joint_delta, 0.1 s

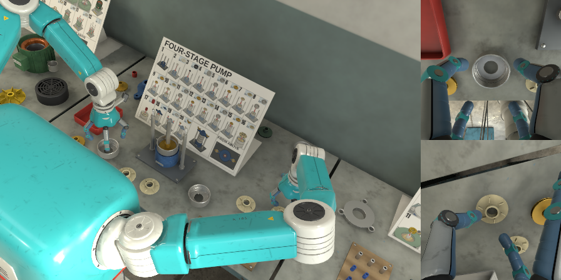R joints 93 78 -104 89 107 -69 -98, 496 -436 61, 0 0 -100, -54 84 0, 37, tips 0 -25 123, 96 0 109, 0 25 123, -96 0 108. L joints 112 49 -105 125 -79 60 46, 347 128 76, 0 0 -100, 71 -70 0, 81, tips 0 47 123, 47 0 124, 0 -47 123, -47 0 123. Torso joints 365. Base. Camera -220 -506 1004, 61 30 -74, 56 -82 13

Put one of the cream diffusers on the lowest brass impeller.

R479493499498491521502501t500499501i500500500m500500500r499500500 L500500500499500500500501t500500500i500500500m500500500r500500500 B500500500
